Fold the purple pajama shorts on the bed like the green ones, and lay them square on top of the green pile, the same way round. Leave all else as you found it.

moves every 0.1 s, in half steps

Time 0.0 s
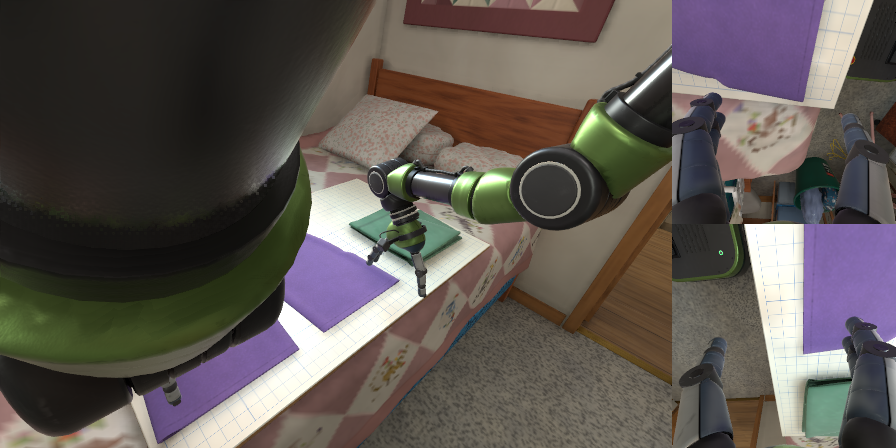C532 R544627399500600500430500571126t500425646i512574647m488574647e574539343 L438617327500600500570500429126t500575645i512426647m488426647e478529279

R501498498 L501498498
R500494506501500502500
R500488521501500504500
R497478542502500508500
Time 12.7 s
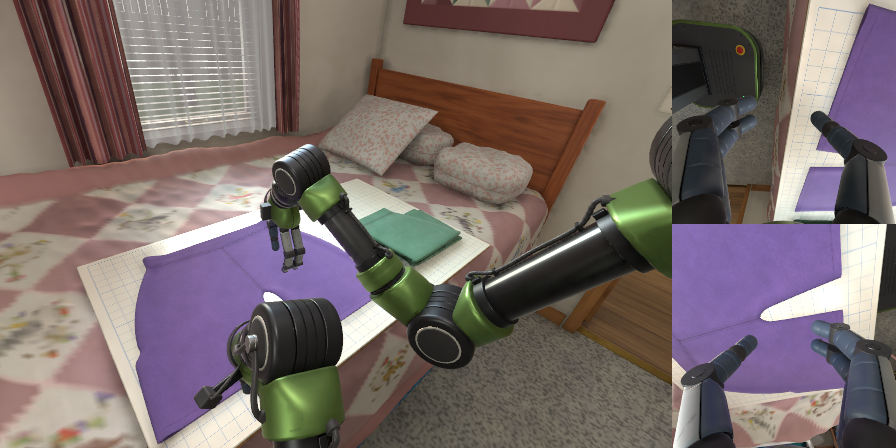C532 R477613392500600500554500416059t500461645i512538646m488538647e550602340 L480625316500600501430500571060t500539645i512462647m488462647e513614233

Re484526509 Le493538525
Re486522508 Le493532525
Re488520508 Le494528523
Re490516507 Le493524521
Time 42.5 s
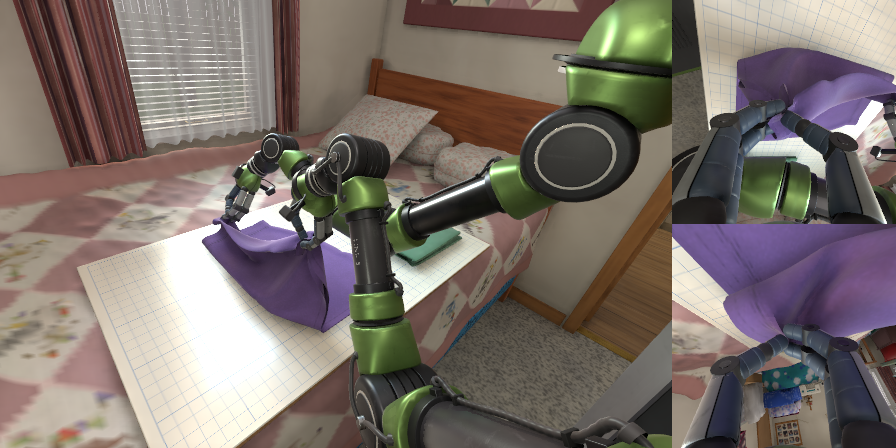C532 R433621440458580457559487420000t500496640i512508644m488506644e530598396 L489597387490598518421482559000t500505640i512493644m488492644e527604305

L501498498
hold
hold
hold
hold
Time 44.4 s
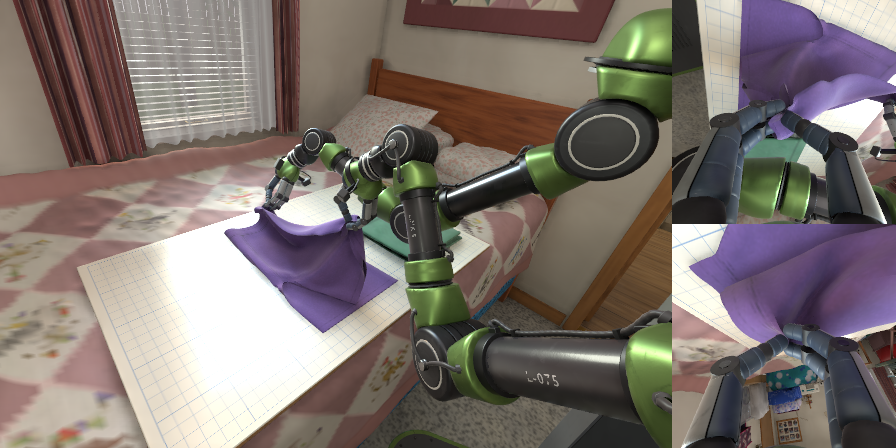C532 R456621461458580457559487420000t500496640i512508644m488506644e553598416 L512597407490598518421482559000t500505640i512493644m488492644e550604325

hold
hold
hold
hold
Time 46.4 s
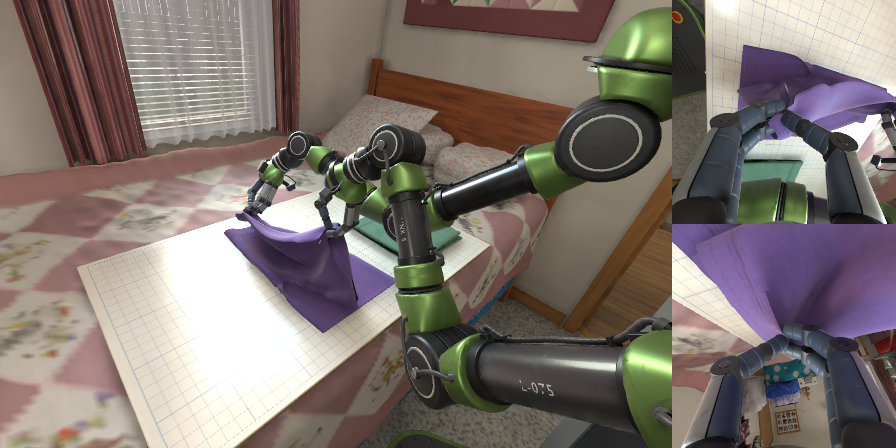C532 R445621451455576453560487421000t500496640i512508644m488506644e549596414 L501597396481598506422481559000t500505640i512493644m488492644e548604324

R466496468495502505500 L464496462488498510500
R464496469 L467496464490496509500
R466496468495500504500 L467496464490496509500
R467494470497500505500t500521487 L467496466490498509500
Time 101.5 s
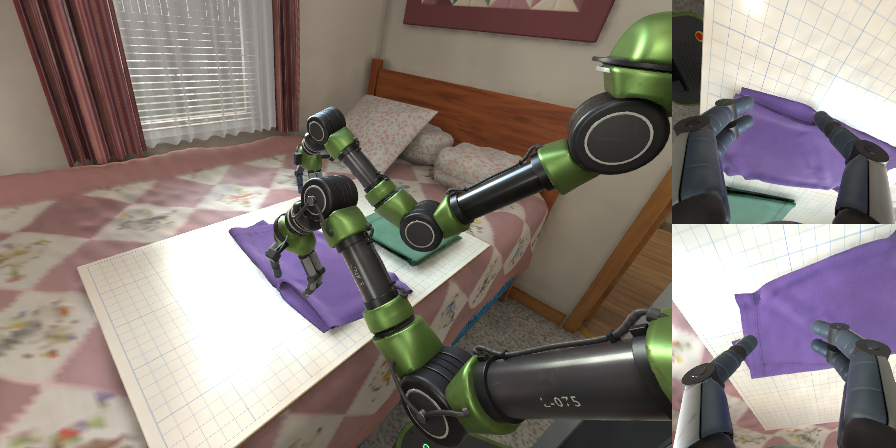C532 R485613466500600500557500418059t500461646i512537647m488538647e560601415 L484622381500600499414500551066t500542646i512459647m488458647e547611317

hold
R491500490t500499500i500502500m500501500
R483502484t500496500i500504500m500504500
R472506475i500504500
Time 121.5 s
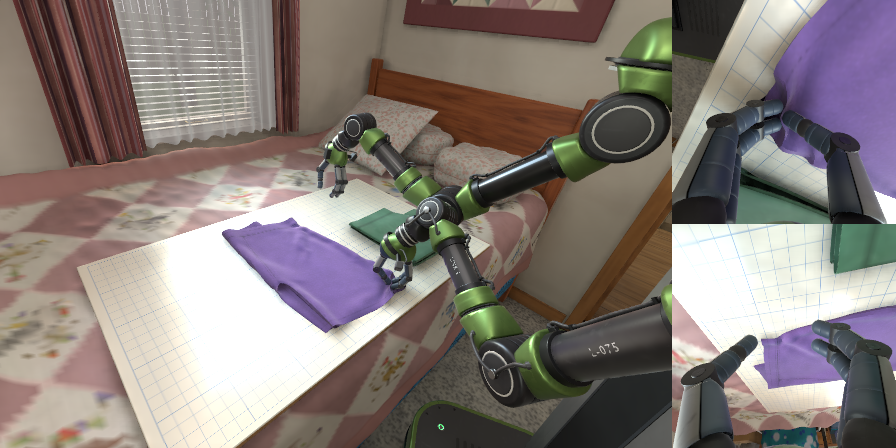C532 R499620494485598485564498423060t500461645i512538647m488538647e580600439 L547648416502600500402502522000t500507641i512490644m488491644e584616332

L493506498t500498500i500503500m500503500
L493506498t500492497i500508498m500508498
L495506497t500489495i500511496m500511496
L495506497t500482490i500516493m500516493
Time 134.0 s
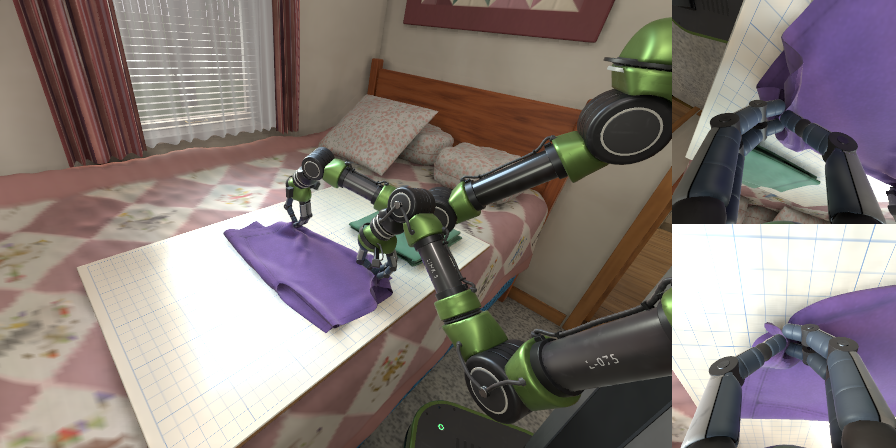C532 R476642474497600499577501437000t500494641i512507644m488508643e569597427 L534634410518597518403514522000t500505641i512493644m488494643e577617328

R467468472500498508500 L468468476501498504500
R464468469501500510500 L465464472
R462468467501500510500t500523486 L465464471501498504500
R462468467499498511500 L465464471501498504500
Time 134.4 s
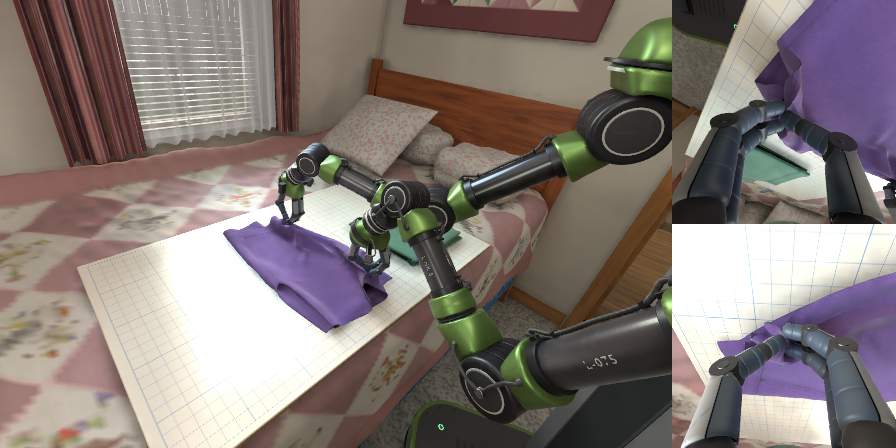C532 R469637469492600499578506437000t500494641i512507644m488507644e567595425 L528628405516597519403512521000t500505641i512493644m488494643e575616328

R462468467499498511500 L463464471501498504500
R462468467499498511500i500481490 L462462469501498504500
R464470467501500510500 L463462471501498504500
R461470465501498510500 L463462471
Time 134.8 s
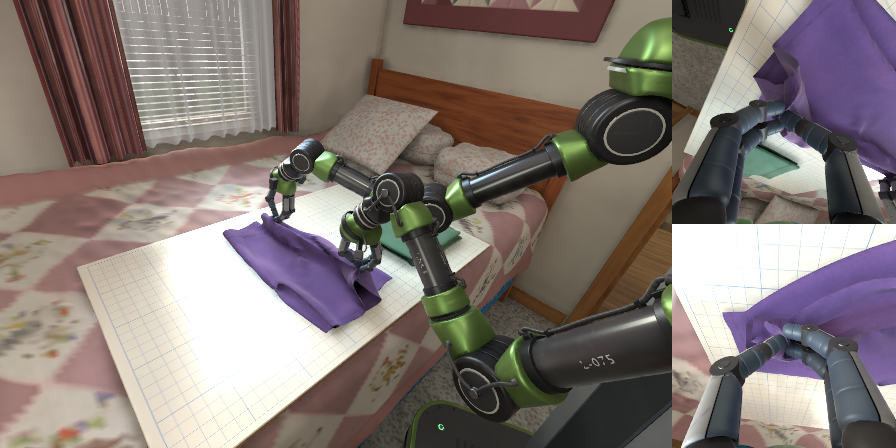C532 R462632463485599499578511438000t500494641i512507644m488507644e564593424 L521622401513597519402509520000t500505641i512493644m488494643e572615328

R462470467501498510500 L463462471501498504500
R462470467501498510500 L462462469
R464472467499500511500 L465464471501498504500
R464472467499500513500 L463464471501498504500
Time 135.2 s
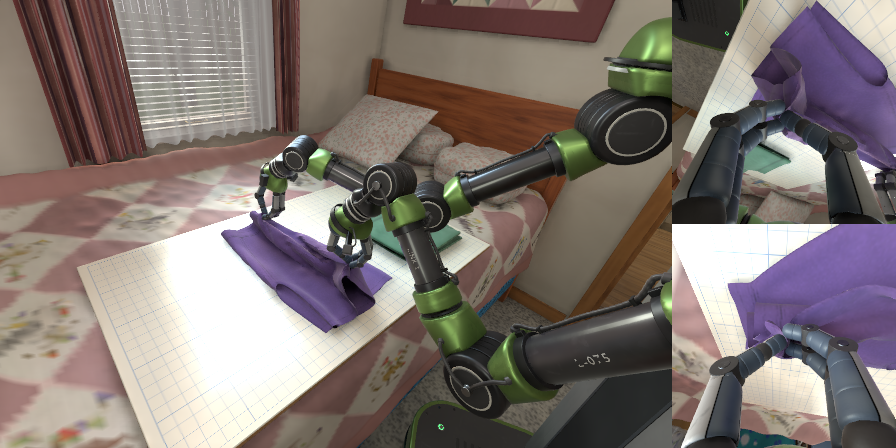C532 R454627457479598499577515438000t500494641i512507644m488507644e561591421 L514616396511597520402507519000t500505641i512493644m488494643e568614328

R462472467499500513500 L463464471501498504500
R462472467501498510500 L463462471501498504500
R462472467501498510500 L465462471
R464472467501498510500 L465462471501498504500
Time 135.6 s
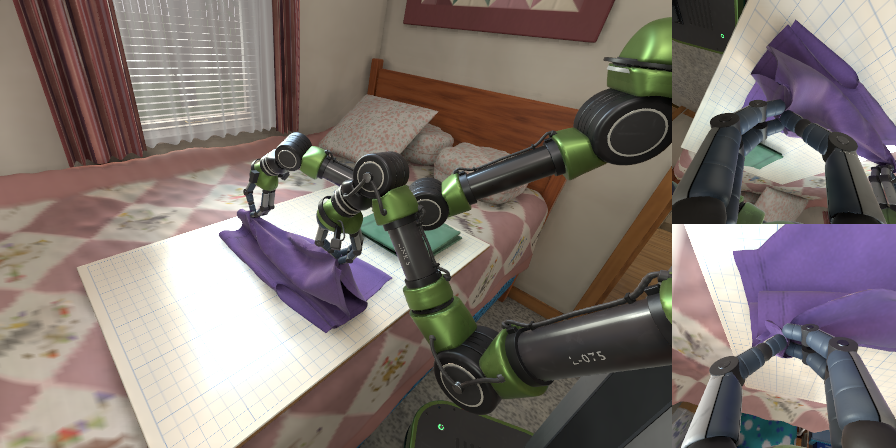C532 R447622452473596499577520439000t500494641i512507644m488507644e558588419 L507609391509597521402505518000t500505641i512493644m488494643e563612329

R462472467501498512500 L463462471501498504500
R464472467499500511500 L463464471501498504500
R464474469499500511500 L463462471503498503500
R462472467499498511500 L465462471503498503500
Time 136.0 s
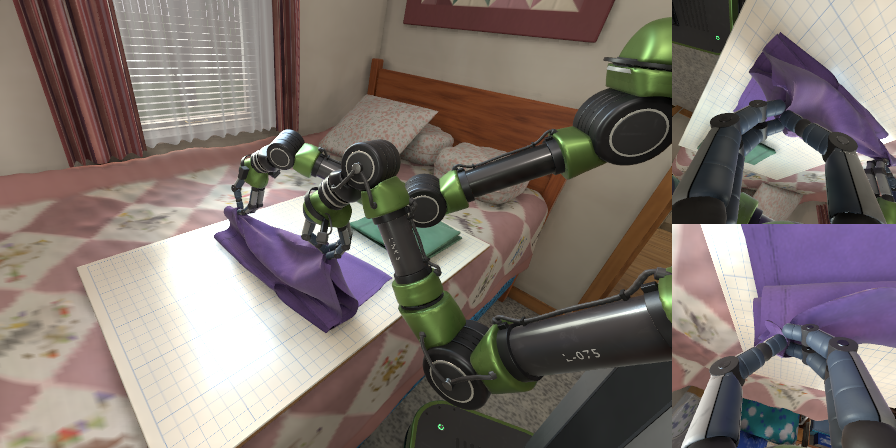C532 R440618446467594498575525439000t500494641i512507644m488507644e555585417 L500603386507597522401503517000t500505641i512493644m488494643e558610329

R462474467501498510500 L465462471501498504500
R462472467501498510500 L463462471501498504500
R464472469501500510500 L463464471501498504500
R464474469501500510500 L463464473
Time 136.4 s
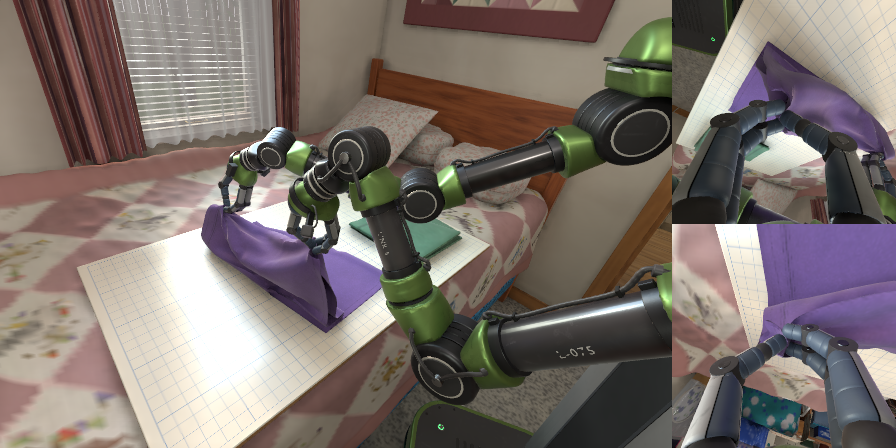C532 R433613441462592498574530440000t500494641i512507644m488507644e552581415 L493596381504597523401501516000t500505641i512493644m488494643e553607329

R467474470499498511500 L468466474501498504500
R470478473501498510500 L470468475
R474480476501498510500 L475472478
R478482479500500508500 L478474481501500502500
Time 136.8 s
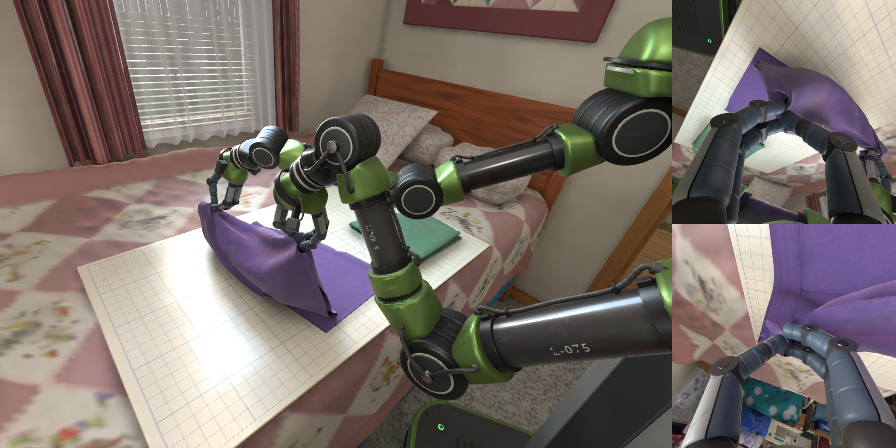C532 R427610436456590498573534441000t500494641i512507644m488507644e549577413 L487591377503597524401499515000t500505641i512493644m488494643e547605329

R482486482500500506500 L481478485
R486490487499500504500 L486484487501498502500
R493492491 L491490492
hold
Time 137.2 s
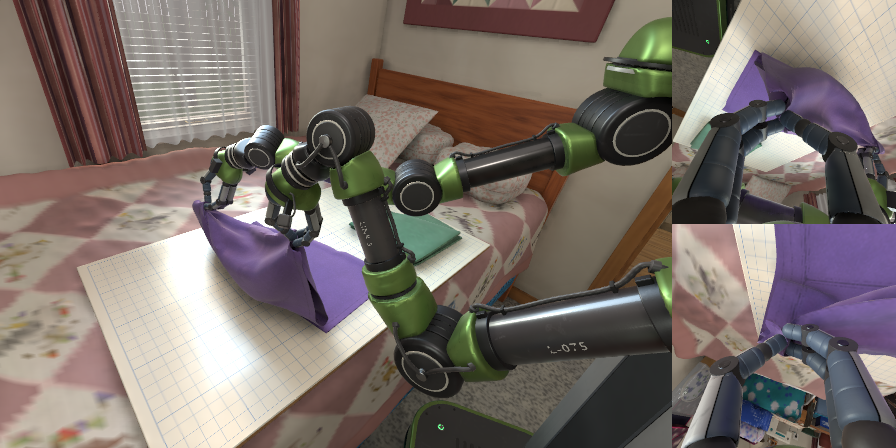C532 R424608434454589498572536441000t500494641i512507644m488507644e548575412 L485589375502597524401499514000t500505641i512493644m488494643e545603329

hold
hold
R502498499
hold
hold
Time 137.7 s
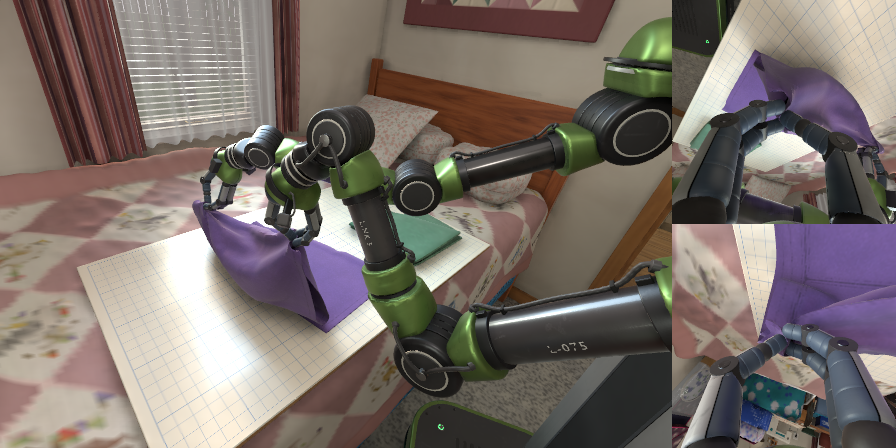C532 R424608434454589497572536441000t500494641i512507644m488507644e548574412 L485589375502597524401499514000t500505641i512493644m488494643e545603329

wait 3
R504496501 L504498501
hold
hold
R504498499
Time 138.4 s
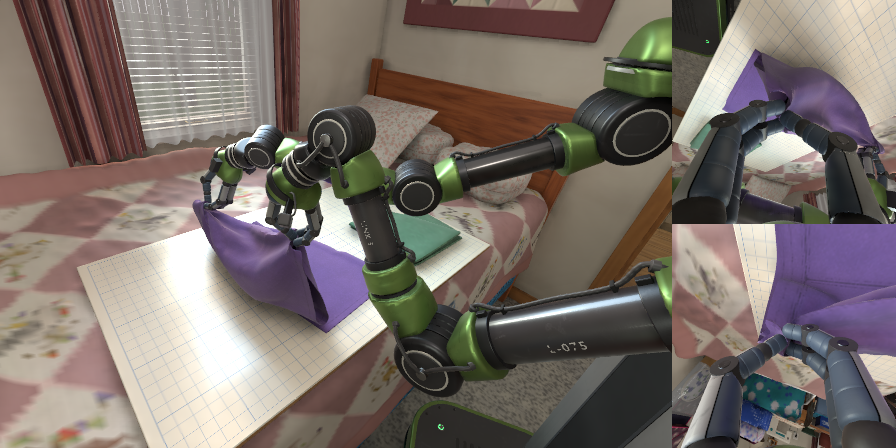C532 R424608434454589497572536441000t500494641i512507644m488507644e548575412 L485589375502597524401499514000t500505641i512493644m488494643e545603329

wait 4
R504500501 L504502501502502499500
R507504504501500498500 L508506506
R510508507 L513510509
R513510511501502498500 L516514512501502498500
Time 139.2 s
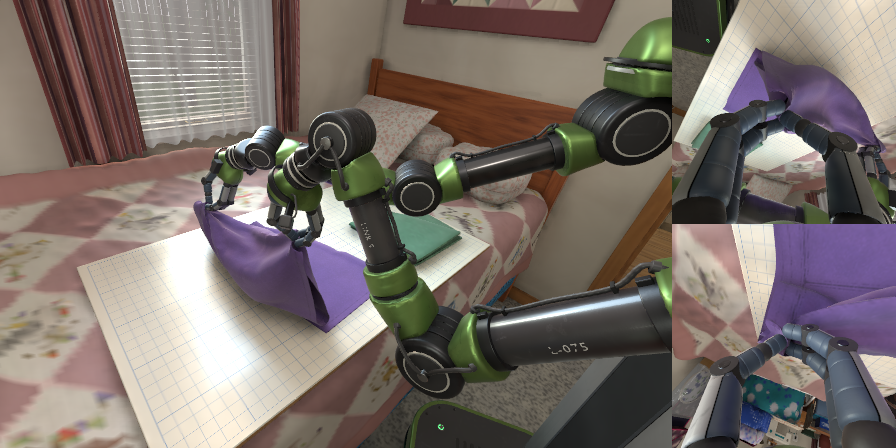C532 R425609435455589498573535441000t500494641i512507644m488507644e548575412 L486590376503597525401499515000t500505641i512493644m488494643e546603329

R516514512501502498500 L519518515503502495500
R516516514503502495500 L522522519503502495500
R517518516503502495500 L524524520503502495500
R519520517503502495500 L527524521503502495500
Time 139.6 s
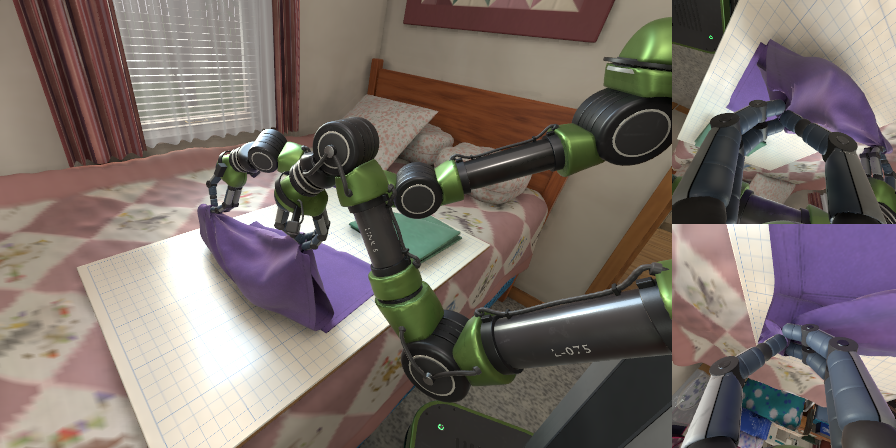C532 R427612437457590499573534441000t500494641i512507644m488507644e549577413 L489594379505596526401501516000t500505641i512493644m488494643e548605329

R522520519503502495500 L527526521503504495500
R522520519502502493500 L527526521505504495500
R520520519502502493500 L527526521
R519522517502502493500 L527526521505502495500
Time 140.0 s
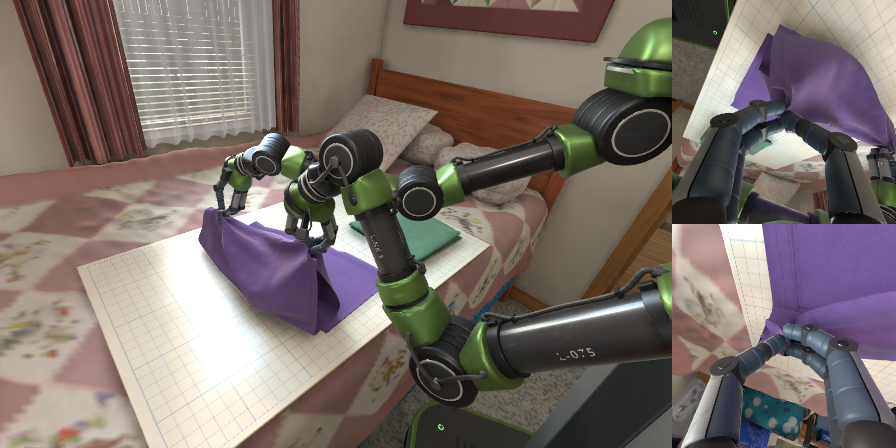C532 R430617441461592501573532440000t500494641i512507644m488507644e550579414 L494598383509596528402504518000t500505641i512493644m488494643e552608328

R519522517503502495500 L527528521503502495500
R519520517503502495500 L525526522503502495500
R519520517503500495500 L527526523503504495500
R521522517503500495500 L527526523505504495500
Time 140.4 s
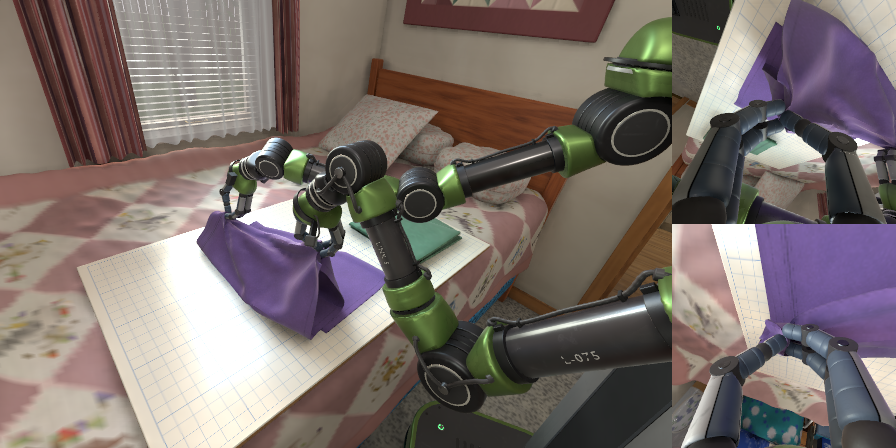C532 R433621444464593503574531440000t500494641i512507644m488507644e552580415 L498603388512595529402507520000t500505641i512493644m488494643e556610328

R521522517503502495500 L527528521505504495500
R519522517503502495500 L525528522505502495500
R519520517502502493500 L527528521503502495500i500520490
R519522517502502493500 L527526521503502495500
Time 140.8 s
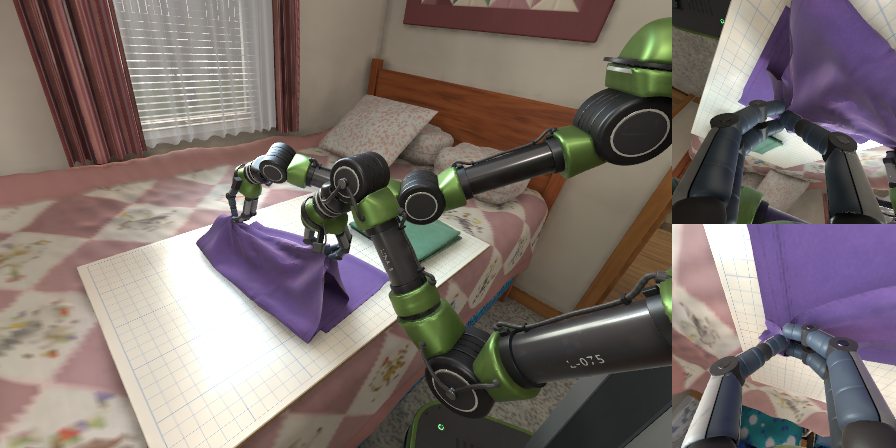C532 R437625447467594505574529440000t500494641i512507644m488507644e553582416 L503609392516594531403510521000t500505641i512493644m488494643e559612327

R521522517504502493500 L527526521503504495500
R521522517 L525526522505504495500
R519520517503502495500 L527526521
R519520517503502495500 L525526522503502495500
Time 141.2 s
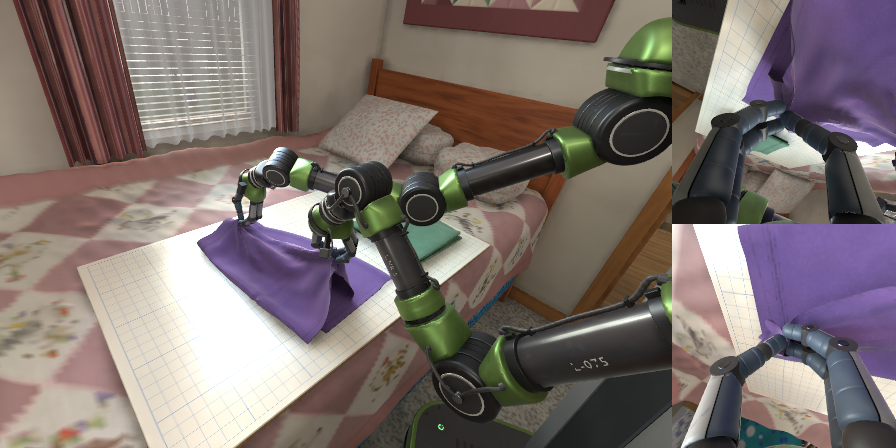C532 R440629451471595507575527440000t500494641i512507644m488507644e554584417 L507614396520592533404512524000t500505641i512493644m488494643e562613326

R519520517502502493500 L527526521503502495500
R519522517502502493500 L527528521505502495500
R519520517503502495500 L525526522505504495500
R519518515503502495500 L524524520
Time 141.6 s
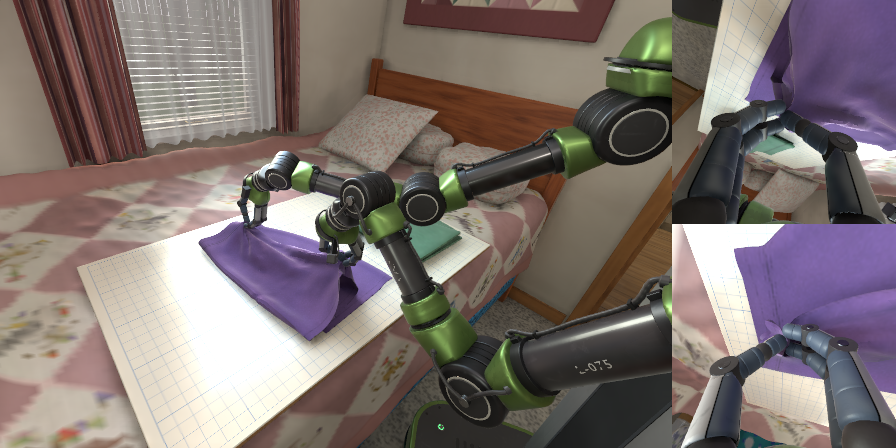C532 R443634454475596508575525439000t500494641i512507644m488507644e555584418 L512619400523591534404515525000t500505641i512493644m488494643e565614325

R516516514503502495500 L521520517503502497500
R513514511 L518518513503502497500
R513512509501500498500 L515514510
R510508506501500498500 L511510509501502498500
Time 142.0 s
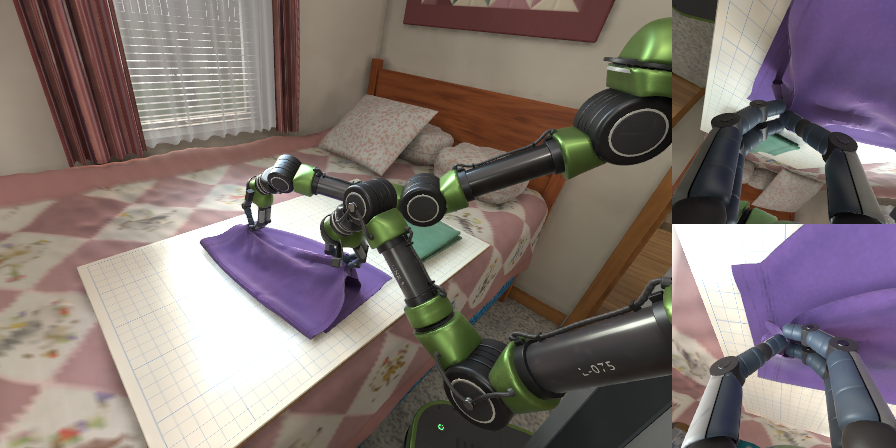C532 R446637457477597510575524439000t500494641i512507644m488507644e556585418 L515622403525590535405516527000t500505641i512493644m488494643e567615325

R507504504 L508506506
hold
hold
hold
R504498501 L504500501
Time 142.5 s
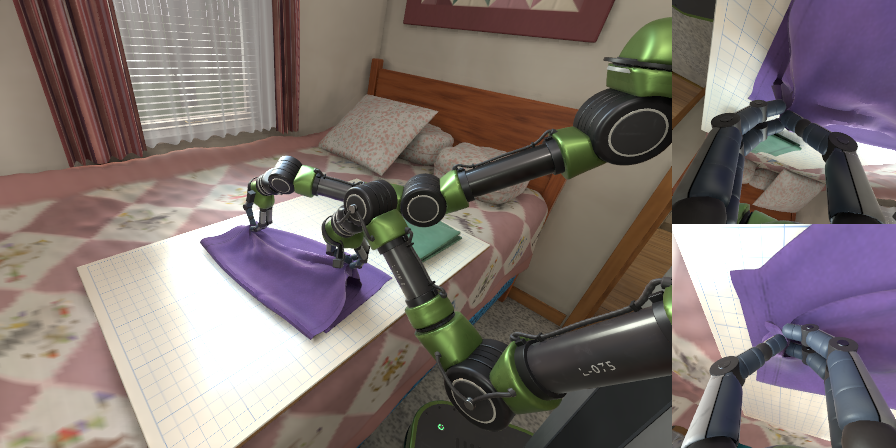C532 R446638457478597510575524439000t500494641i512507644m488507644e556585419 L516623404526590535405517528000t500505641i512493644m488494643e567615325

R507498502 L507502504
R510500506 L513504509
R513500509 L516506512
R513500511 L518508513
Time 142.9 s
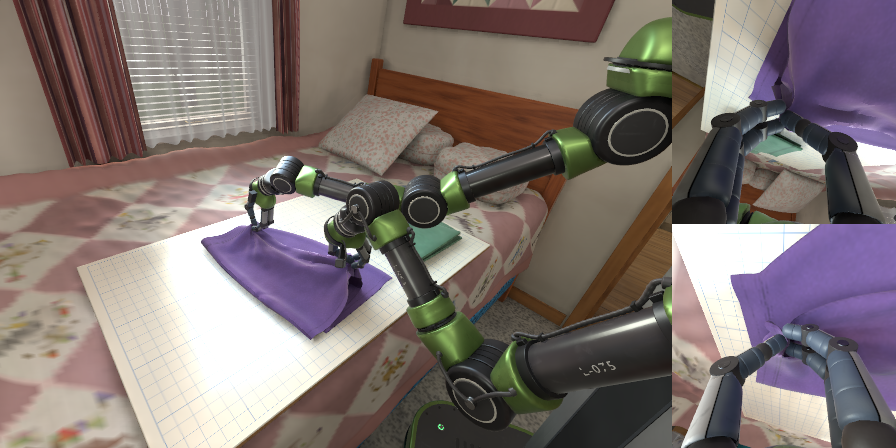C532 R447638458478597510575524439000t500494641i512507644m488507644e557587419 L518624406526590535405517527000t500505641i512493644m488494643e568615325

R514500513 L518508513
R516502512 L518508513
R515502510 L519508515500498500500
R515502510m500481490 L521508515
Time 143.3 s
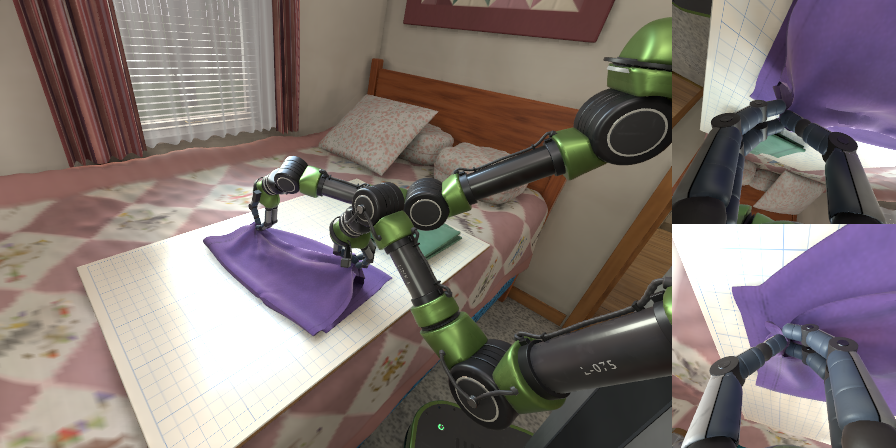C532 R450639461478597510575524439000t500494641i512507644m488507644e559589420 L521626409526590535405517527000t500505641i512493644m488494643e570616325

R513500511 L521508515
R514502513 L521508515t500478486
R514502513 L519508515
R514502513 L518508513
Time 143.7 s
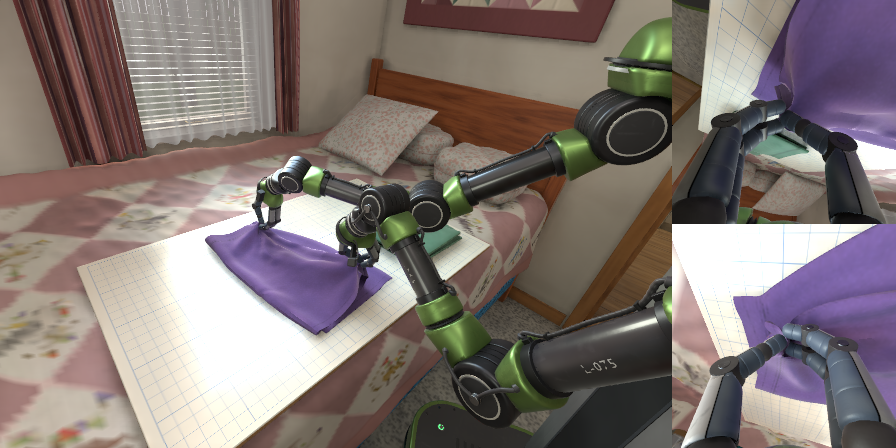C532 R452639463478597510575524439000t500494641i512507644m488507644e560590421 L524628412526590535405517527000t500505641i512493644m488494643e571616326

R513500511 L516508512
R512500507 L515506510
R510498506 L513504509
hold
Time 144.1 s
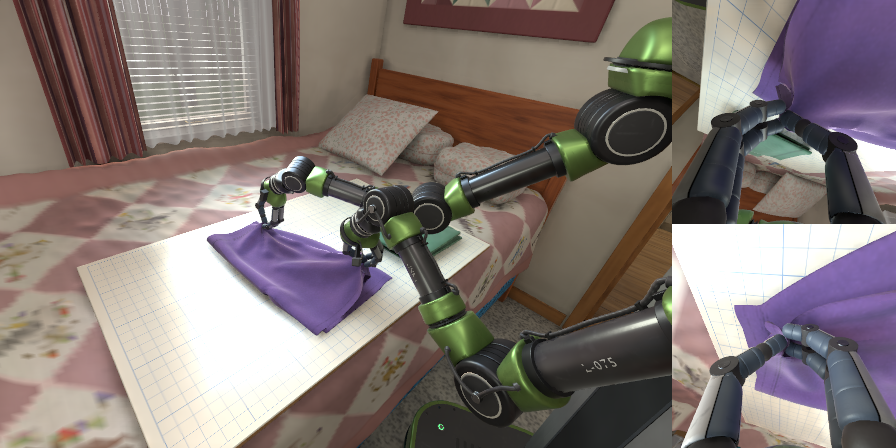C532 R454640465478597510575524439000t500494641i512507644m488507644e562592421 L526629414526590535405517527000t500505641i512493644m488494643e572616326

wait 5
R501498498
hold
hold
hold
R502500499 L502500499
L504504501501500498500
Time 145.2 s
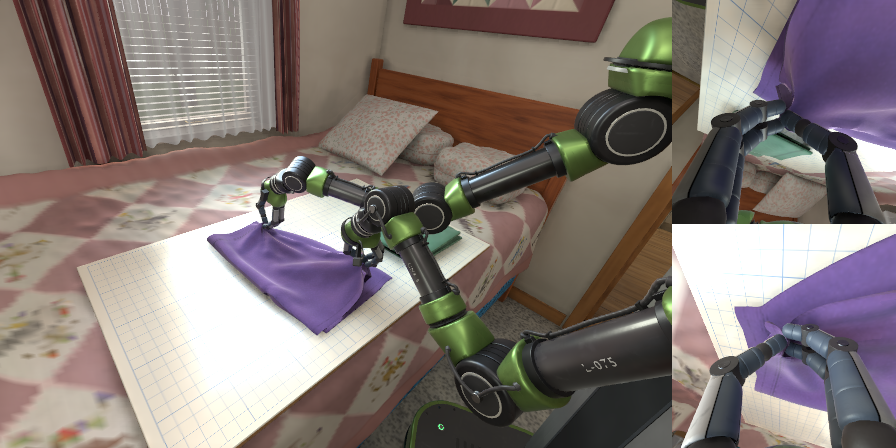C532 R454640465478597510575524439000t500494641i512507644m488507644e562592421 L527629414526590535405517527000t500505641i512493644m488494643e572616327

R505502503 L509506504
R505502503501500502500 L512508507503500497500
R505504505 L515510508505500496500
R505504505499500502500 L515510510505500495500
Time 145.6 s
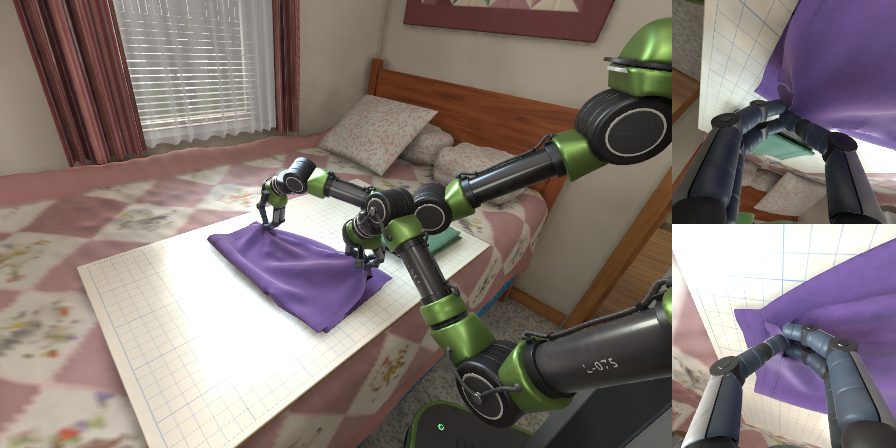C532 R454641466477597510575524439000t500494641i512507644m488507644e563592422 L528631415528589536405518527000t500505641i512493644m488494643e573616326

R505504505 L513510509505502495500
R507504504 L513510509
R505504503 L513510509505502496500
R505504503 L515510510505500496500
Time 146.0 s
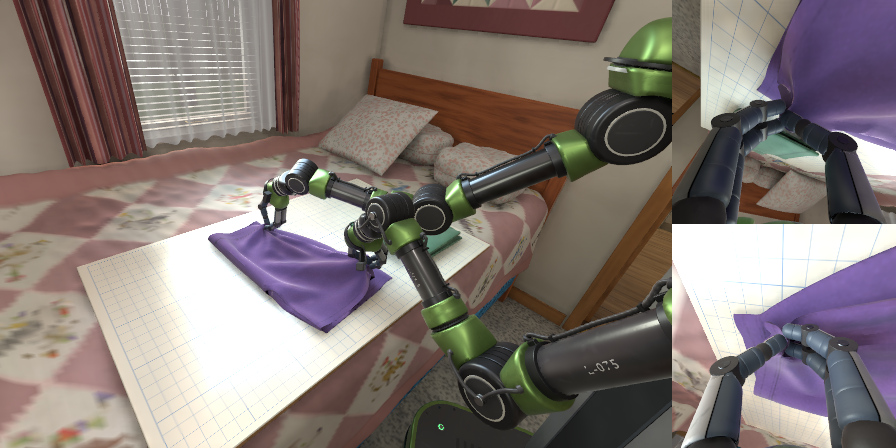C532 R455642467477597509575524439000t500494641i512507644m488507644e563593422 L531633417530587538406520528000t500505641i512493644m488494643e574617325

R505504503499500502500 L513510509505500496500
R505504503 L513512509503500497500
R505504505 L513512509503500497500
R505504505 L513510509505500495500
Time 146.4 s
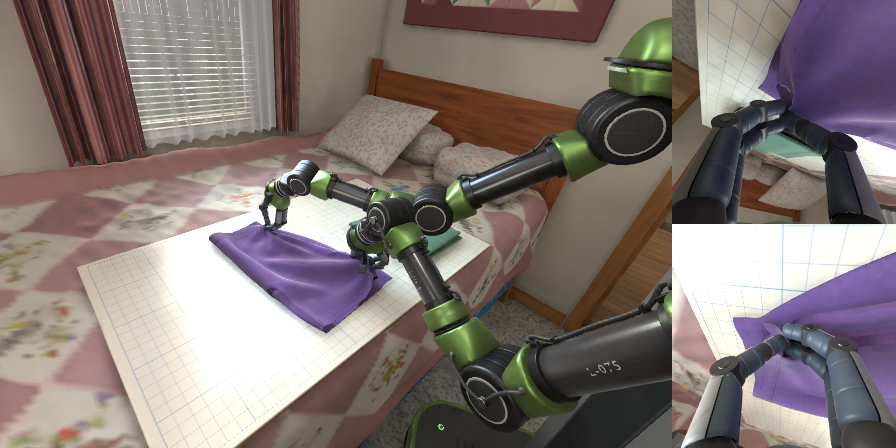C532 R456643468476597509575524438000t500494641i512507644m488507644e564594423 L533635419532586540407522529000t500505641i512493644m488494643e575617325

L512508505
R504502501 L509504504
L507502502
hold
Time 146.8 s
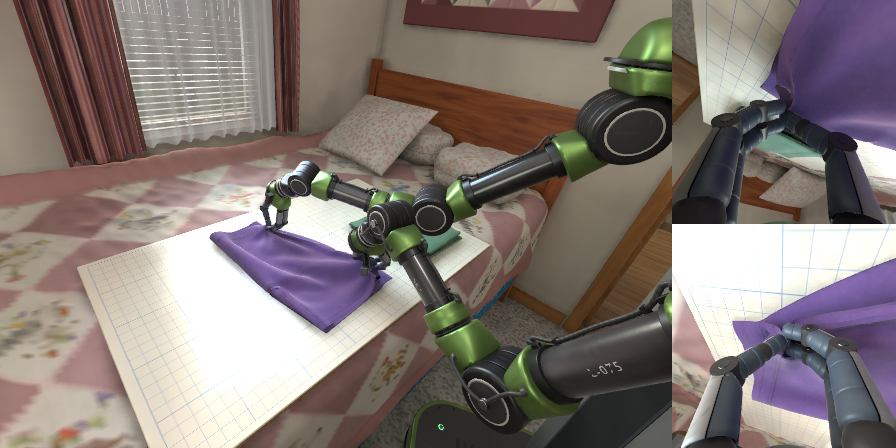C532 R456644468476597509575524438000t500494641i512507644m488507644e564594423 L535636421534584542407523529000t500505641i512493644m488494643e575617324

hold
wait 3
R502498499498500501500 L502502499
R504498499 L502506501
R504500499496498499500 L503510503
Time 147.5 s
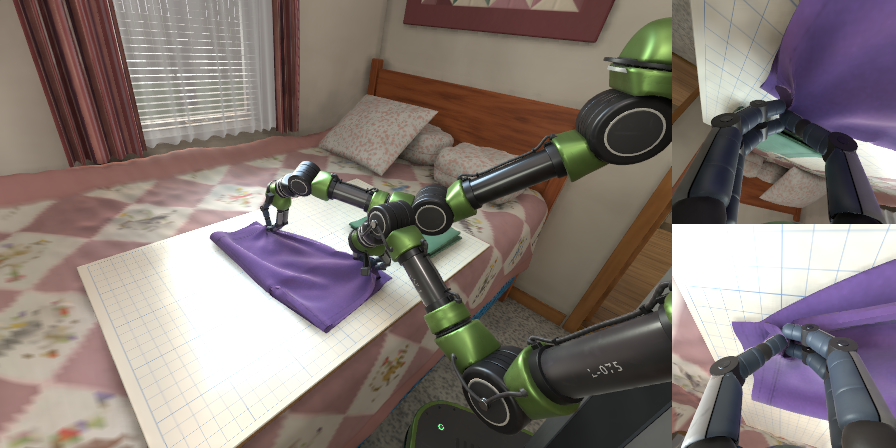C532 R456644468476597508575524438000t500494641i512507644m488507644e565594423 L535637421534584542407523529000t500505641i512493644m488494643e575617324

R503500497 L503512503499500502500
R503500497495500497500 L505512503
R503500497495500497500 L505514505499500502500
L504514505499500502500
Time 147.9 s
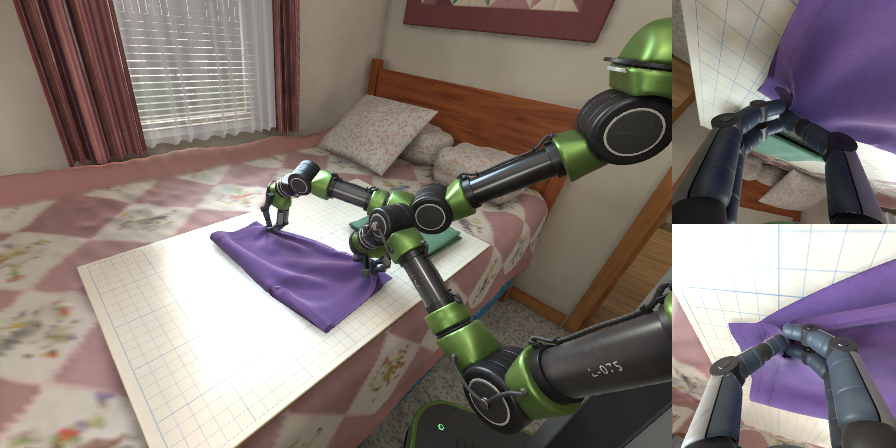C532 R457645468477597505576521438000t500494641i512507644m488507644e564593424 L535640422533585541407522529000t500505641i512493644m488494643e576618324

R503500497496500499500 L504514505499500502500
R503500497496500499500 L504514505499500502500
R503500497495498497500 L504512505499500502500
L504510505499500502500
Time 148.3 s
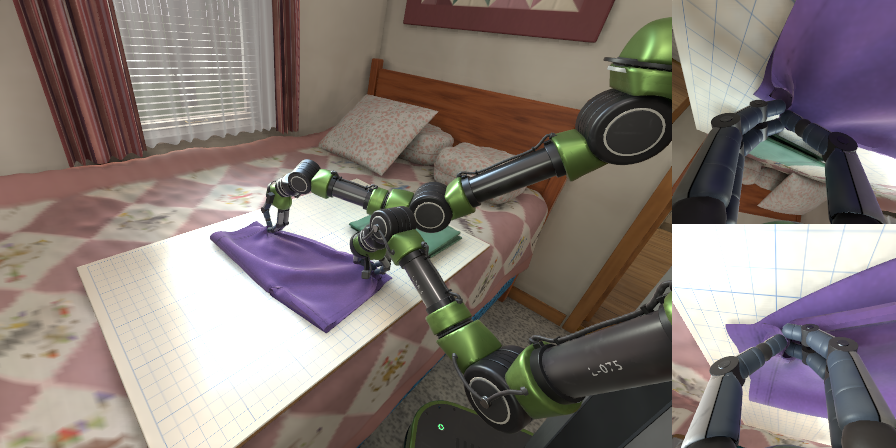C532 R457645468478597502576519438000t500494641i512507644m488507644e564592425 L536642423532586540407521529000t500505641i512493644m488494643e576617325

R501500498 L503508503
hold
hold
hold
Ri500481491 Lm500518491
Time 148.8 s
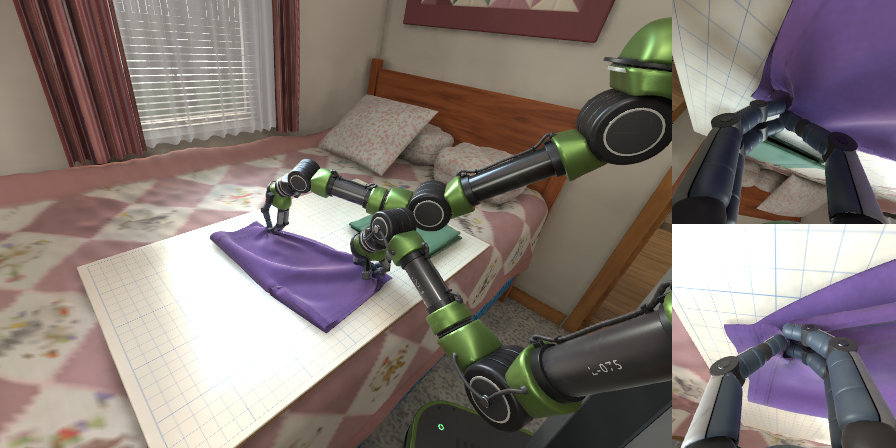C532 R457645468478598501576518438000t500494641i512507644m488507644e563592425 L536644424531586540406521529000t500505641i512493644m488494643e576617325

Rt500516491i500487494m500486494 Lt500485492i500514494m500513495
Rt500501500i500499500m500499500 Lt500500501i500501499m500499500
Rt500490504i500508503m500508503 L504498499t500511504i500492502m500491503
Rt500488504i500509503m500509502 Lt500513504i500490502m500489503
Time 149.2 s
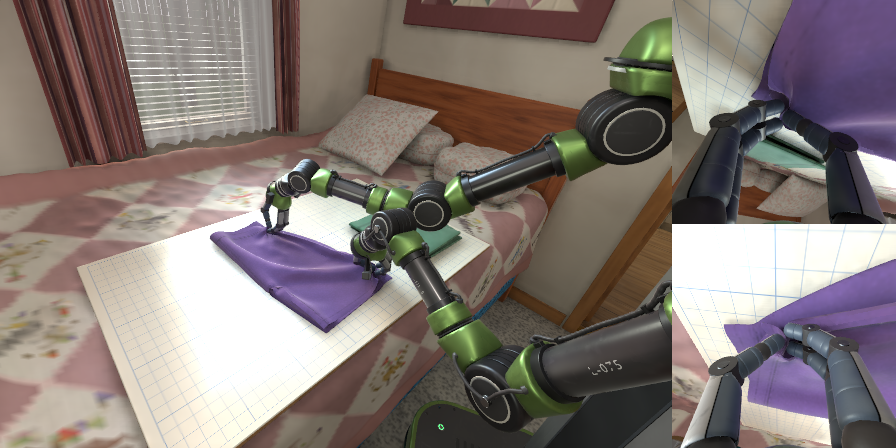C532 R457645468478598501576518438004t500490643i512510645m488511646e563592425 L536644424531586540406521529003t500510643i512490645m488490645e576617325

Rt500488504i500510503m500509502 Lt500513504i500491502m500490502
Rt500494502i500505501m500504501 Lt500505502i500496501m500496501
Rt500499500i500501500m500501500 Lt500501500m500499500
Rt500498500i500503500m500503500 Lt500502500i500497500m500497500
Ri500503500 L501498498
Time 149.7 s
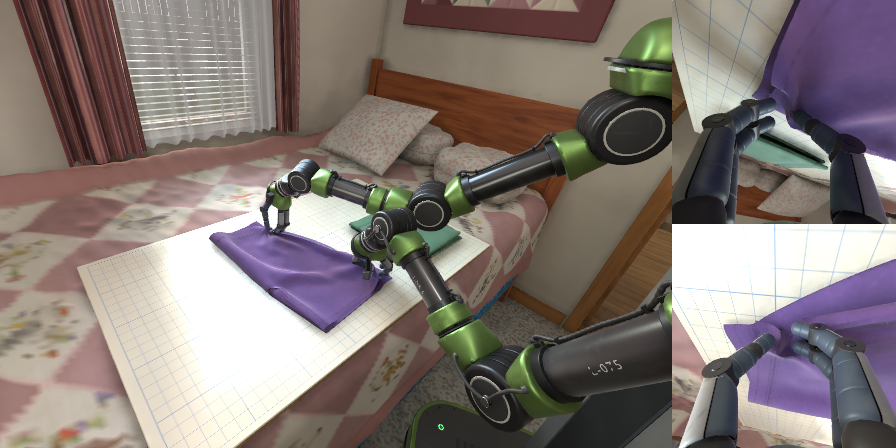C532 R457645468479598501576518438019t500481646i512517647m488518647e563592425 L536644424531586539406521529019t500519646i512483647m488483647e576617325

R500496500t500498500
Lt500501500
Rt500497500i500503500m500503500 Lt500503500i500497500m500497500
Rt500496500i500504500m500503500 Lt500504500i500496500m500496500
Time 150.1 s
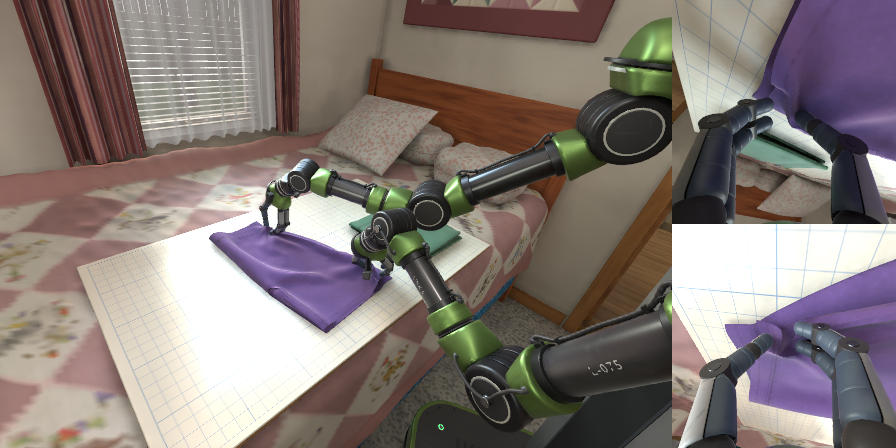C532 R457645468478598501576518438025t500478646i512520647m488520647e563592425 L536644424531586540406521529024t500521646i512480647m488480647e576618325

Rm500503500 L504496499m500497500
hold
Rt500497500i500503500m500503500 Lt500503500i500497500m500497500
Rt500497500i500504500m500504500 L501498498t500504500i500496500m500496500
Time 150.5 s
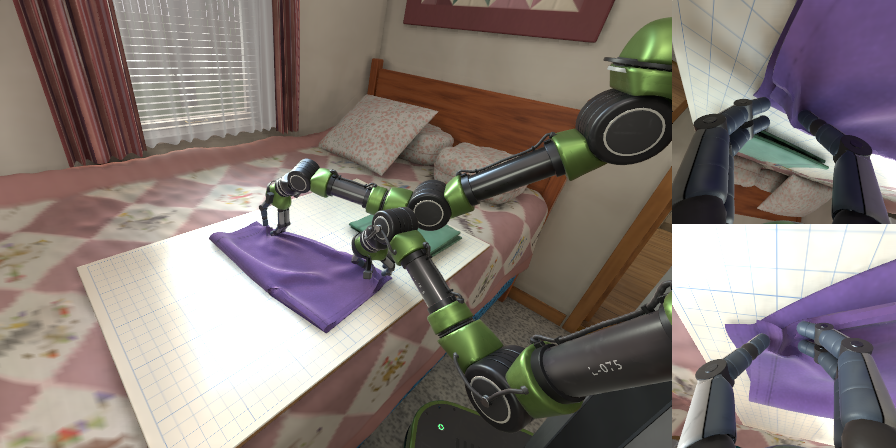C532 R457645468478598501576518438031t500475646i512523647m488523647e563592425 L537643424531586539406521529031t500525646i512476647m488476647e577618325

Li500497500
L501498498
Ri500502500
R502498499
Rt500497500i500505500m500503500 Lt500503500i500496500m500497500
R500498500t500496500i500506500m500504500
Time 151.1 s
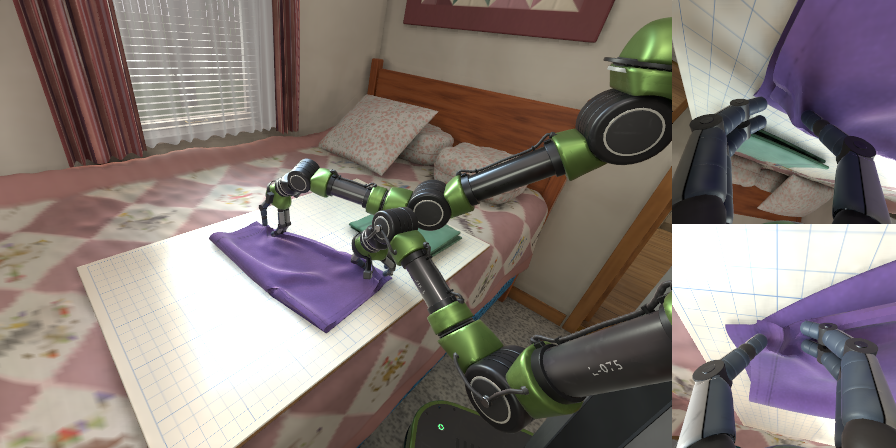C532 R457645468478598501576518438038t500472646i512527647m488527647e563591425 L537643424531586539406521529039t500529646i512472647m488472647e577618325

Ri500506500
Ri500505500
Rt500497500i500506500m500503500 L501498498t500503500i500497500m500497500
Rt500497500i500507500m500504500 L503496497t500504500i500497500m500496500
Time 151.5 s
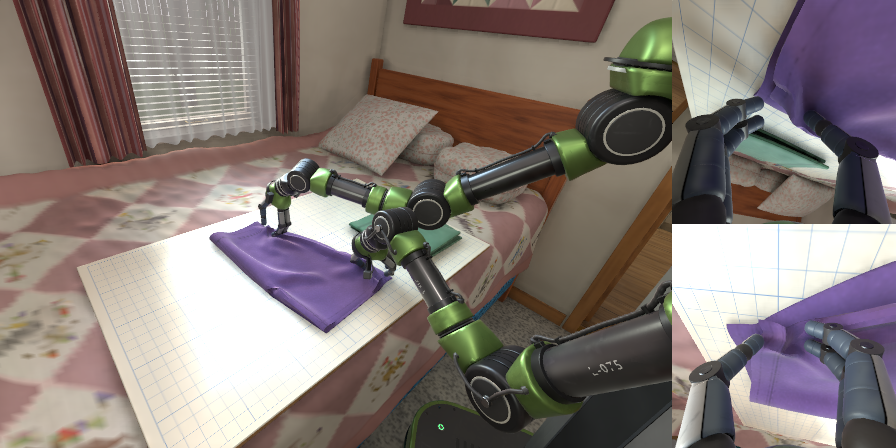C532 R457645468479598501576518438044t500469646i512531646m488530647e563591425 L537643424531586540406521529043t500531646i512470647m488470647e577618325

Ri500507500 Li500497500
hold
Rt500496500i500507500m500504500 L502498499t500503500i500497500m500497500
Ri500507500 Lt500504500i500496500m500496500
